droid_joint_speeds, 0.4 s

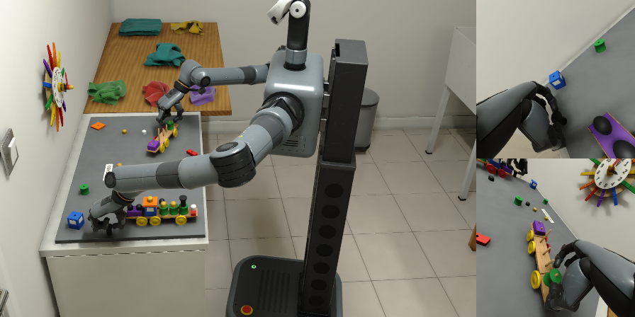R joints 7 58 -18 127 56 -62 3, 512 -214 64, 4 1 -100, 76 64 3, 17, tips 17 23 108, 26 68 110, 6 44 66, -13 42 58. L joints 51 94 -71 102 -114 37 -133, 545 381 40, -1 0 -100, -99 -17 0, 12, tips 18 -25 108, 25 -63 109, 6 -43 75, -13 -40 66. Torso joints 612. Base. Camera 28 1480 1073, 10 -83 -55, -99 -14 3

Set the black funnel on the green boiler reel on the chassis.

[-0.15, 0.24, 0.45, -0.04, 0.52, -0.07, -0.27, 0.74, 0.002, -0.003, -0.001, 0.001, 0.008, -0.001, 0.000, -0.001, 0.018, 0.000, -0.003, 0.014, 0.02, 0.03, 0.02, 0.02, 0.04, 0.03, -0.02, 0.92, 0.000, -0.004, -0.001, -0.001, 0.005, -0.003, 0.000, 0.000, 0.000, 0.000, 0.000, 0.000, 0.000, 0.000, 0.000, 0.000]
